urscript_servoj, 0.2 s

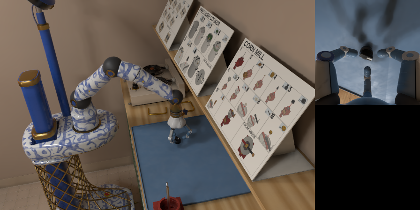R joints 42 43 24 89 -20 52 62, 526 -225 31, 0 1 -100, 28 -96 -1, 50, tips 0 -33 134, 29 17 134, -28 16 134. Torso joints 551. Base. Camera 263 -1512 1034, 11 85 -52, 98 -18 -8
servoj([0.7411, 0.7526, 0.4218, 1.5564, -0.3516, 0.9152, 1.0870])
rq_move(165)
set_thumb([0.000, -0.033, 0.134])
set_index([0.029, 0.017, 0.134])
set_middle([-0.028, 0.016, 0.134])
set_torso([0.551])
set_base([0.000, 0.000, 0.0000])

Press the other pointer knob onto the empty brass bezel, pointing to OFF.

servoj([0.7361, 0.7826, 0.4144, 1.5697, -0.3694, 0.8718, 1.1018])
set_thumb([0.000, -0.034, 0.133])
set_base([0.000, 0.000, -0.0001])
